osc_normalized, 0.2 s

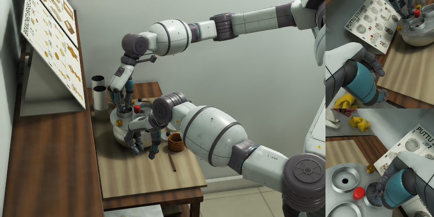R 797 -39 163, -9 2 -100, 60 80 -4, 1, tips 22 42 154, 24 71 156, 8 56 81. L 660 304 205, 0 0 -100, -87 49 0, 33, tips 22 -31 153, 34 -84 155, 9 -84 154. Base. Camera 452 1608 1174, 10 -85 -52, -99 -12 1

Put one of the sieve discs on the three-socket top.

[0.000, 0.000, 0.000, 0.000, 0.000, 0.000, 0.96, 0.001, -0.011, 0.001, 0.000, 0.007, 0.000, 0.000, 0.000, 0.000, 0.000, 0.000, 0.000, 0.000, 0.000, 0.000, 0.45, 0.000, 0.000, 0.000, 0.000, 0.000, 0.000, 0.000, 0.000, 0.000, 0.000, 0.000, 0.000]
